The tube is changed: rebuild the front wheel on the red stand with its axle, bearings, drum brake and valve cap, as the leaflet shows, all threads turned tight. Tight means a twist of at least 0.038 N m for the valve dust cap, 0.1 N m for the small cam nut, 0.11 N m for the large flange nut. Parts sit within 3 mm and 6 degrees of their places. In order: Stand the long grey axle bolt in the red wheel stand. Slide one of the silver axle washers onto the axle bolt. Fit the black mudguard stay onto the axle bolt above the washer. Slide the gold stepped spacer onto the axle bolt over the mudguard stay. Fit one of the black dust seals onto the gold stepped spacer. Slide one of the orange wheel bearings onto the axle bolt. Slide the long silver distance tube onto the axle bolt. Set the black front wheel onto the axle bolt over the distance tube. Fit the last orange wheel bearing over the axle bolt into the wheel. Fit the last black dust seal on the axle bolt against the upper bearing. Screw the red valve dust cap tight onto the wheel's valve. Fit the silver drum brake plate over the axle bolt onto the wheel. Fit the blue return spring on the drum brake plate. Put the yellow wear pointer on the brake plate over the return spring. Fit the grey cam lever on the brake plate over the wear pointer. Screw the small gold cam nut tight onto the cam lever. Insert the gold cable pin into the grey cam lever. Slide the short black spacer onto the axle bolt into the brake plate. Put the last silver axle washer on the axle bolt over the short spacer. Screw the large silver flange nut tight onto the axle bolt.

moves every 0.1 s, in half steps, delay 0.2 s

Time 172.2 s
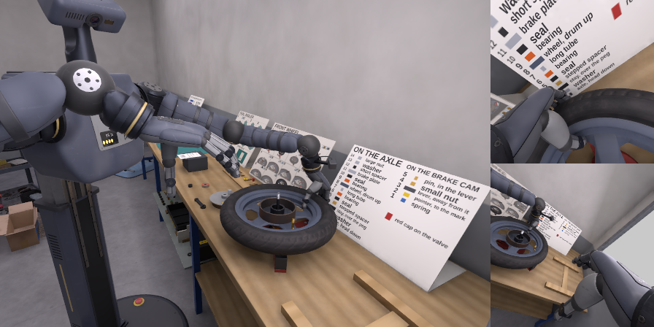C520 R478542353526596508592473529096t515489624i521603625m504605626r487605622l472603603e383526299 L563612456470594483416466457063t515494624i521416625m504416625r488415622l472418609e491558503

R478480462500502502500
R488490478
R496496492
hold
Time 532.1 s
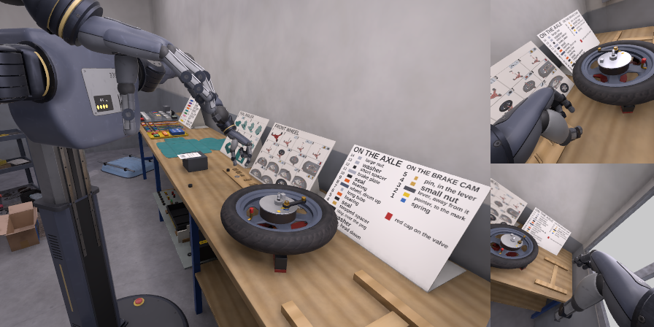C520 R474515346525597507593474527096t515489624i521603625m504605626r487605622l472603603e374502299 L494591510493595470404501527018t515476625i515430625m506456574r490460566l479461559e430489568

L398554554490534506500
L392558546490532508500
L392560542490532508500
L394560540492532508500
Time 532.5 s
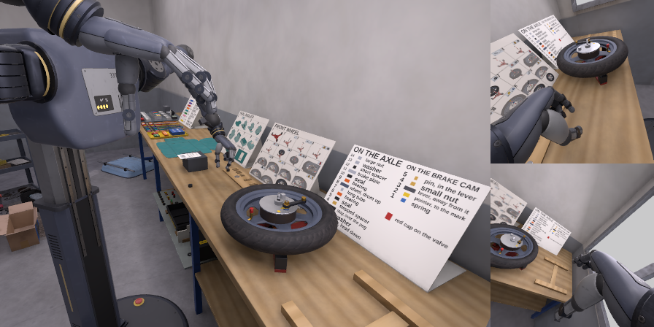C520 R474515346525597507593474527096t515489624i521603625m504605626r487605622l472603603e374502299 L472601522481592466414501551018t515476625i515430625m506456574r490460566l479461559e432488568

L400556536494532508500
L406552534494530508500
L422544528494524508500
L446532520498516506500
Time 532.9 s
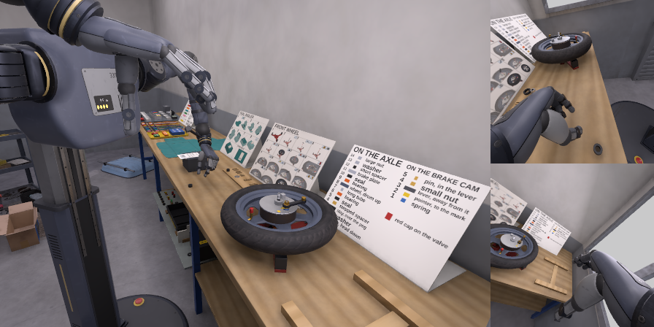C520 R474515346525597507593474527096t515489624i521603625m504605626r487605622l472603603e374502299 L449614531468589466429501570018t515476625i515430625m506456574r490460566l479461559e438497568

L468518512500510504500
hold
L498500500500500500500
hold
